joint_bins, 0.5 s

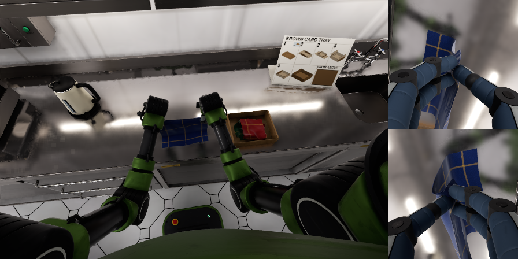R joints -12 8 100 -10 -68 -160, 575 -129 160, 2 5 -100, -99 11 -1, 0, tips 0 -9 145, 12 4 146, -12 4 146. L joints -20 11 97 -22 -73 -153, 575 96 173, 1 6 -100, 99 15 2, 0, tips 0 8 145, 12 -4 146, -12 -4 147. Torso joints 840. Base. Camera 99 -10 928, 48 -7 -88, -15 -99 0

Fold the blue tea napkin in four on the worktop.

132 148 87 129 147 126 0 128 128 128 128 128 128 128 128 128 133 147 86 129 148 133 0 128 128 128 128 128 128 128 128 128 128 128 128 128
